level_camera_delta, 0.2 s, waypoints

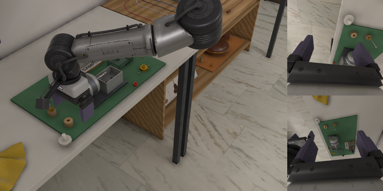R -407 463 750, 0 100 0, -79 0 61, 94. L -196 654 691, 0 100 0, -79 0 61, 94. Camera 833, -1 67 75, 100 1 0

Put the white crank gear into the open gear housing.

R500500500 L469545512501499500460
